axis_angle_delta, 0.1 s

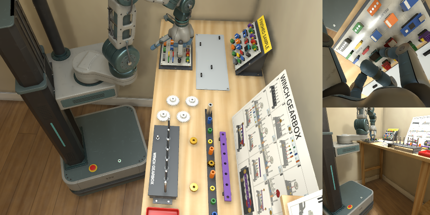R 473 -7 842, 0 0 -100, 93 -36 0, 84, tips 0 -126 136, 24 0 156, 0 -23 110, -24 0 156. Base. Camera 114 -912 1725, 17 57 -81, 96 -29 -1

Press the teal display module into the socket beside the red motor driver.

position: 0.0 0.0 0.0; thumb: 0.0 0.0 0.0; index: 0.0 0.0 0.1; middle: 0.0 0.0 0.0; ring: 0.0 0.0 0.1
base: 0.0 0.0 0.0
